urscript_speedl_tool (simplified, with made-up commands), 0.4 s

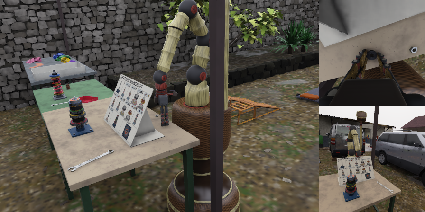R -20 647 1468, 1 100 0, -23 0 97, 34. Base. Camera 670, -3 35 94, 100 7 0

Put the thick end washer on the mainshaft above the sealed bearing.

speedl(in_tool([0.002, 0.000, -0.039, 0.00, 0.00, 0.00]), a=5)
rq_move(253)
set_base([0.000, 0.000, 0.000])
